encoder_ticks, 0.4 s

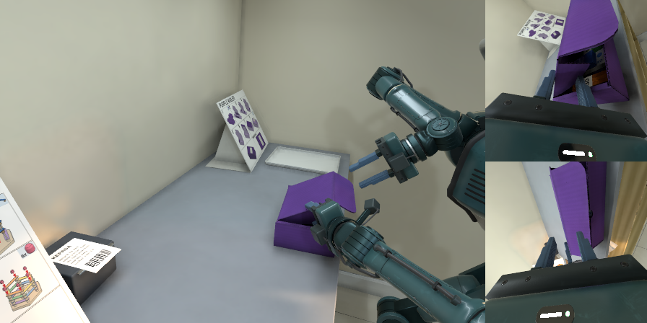R joints 117 9 -94 130 -115 98 28, 373 20 182, 79 5 -62, -62 -4 -79, 40. L joints 57 68 -72 121 121 -13 -114, 464 113 99, 47 -85 -24, -48 -2 -88, 39. Torso joints 254. Base. Camera 441 823 480, 27 -90 -35, -95 -30 5
3376,2147,981,3527,735,3159,2362,40,2693,2824,1229,3419,3423,1904,748,39,254,0,0,2048

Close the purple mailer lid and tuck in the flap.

3368,2128,927,3524,662,3170,2398,40,2671,2818,1240,3412,3432,1904,726,39,253,0,0,2048
